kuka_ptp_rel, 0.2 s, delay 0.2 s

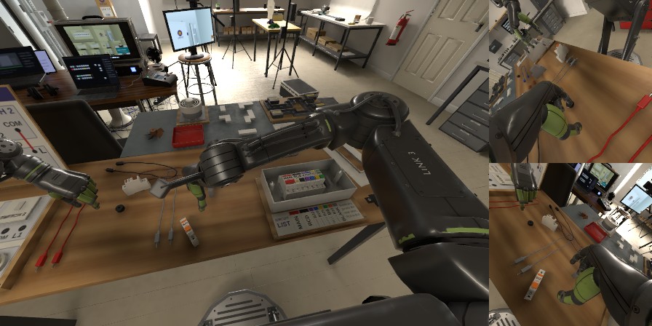R joints 95 18 -96 120 55 -69 88, 384 81 151, -7 15 -99, 90 43 0, 43, tips 15 7 124, 15 86 126, 7 44 74, -10 40 66, -21 39 60. L joints 59 57 -50 58 105 -104 -105, 456 430 75, 0 1 -100, 25 97 1, 28, tips 15 -17 124, 15 -77 125, 6 -44 74, -10 -40 66, -21 -39 60. Torso joints 443. Camera 103 -10 562, 68 -11 -73, -16 -99 0

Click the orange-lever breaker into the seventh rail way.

R: PTP_REL {A1 -2.25, A2 -1.74, A3 -1.18, A4 -0.52, A5 -2.88, A6 0.95, A7 1.52}
R: GRIP(42.9)
L: PTP_REL {A1 0.02, A2 0.00, A3 0.00, A4 0.08, A5 0.00, A6 0.01, A7 0.09}
L: GRIP(28.7)
